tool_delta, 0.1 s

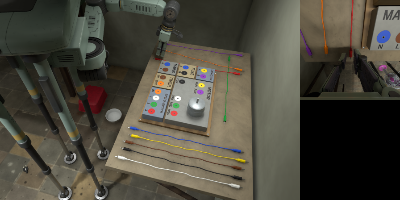R 59 785 1026, -16 99 5, -27 0 -96, 20. Base. Camera 845, 0 76 65, 100 0 0

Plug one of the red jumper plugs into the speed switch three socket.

R499500502500500500500 B500500500
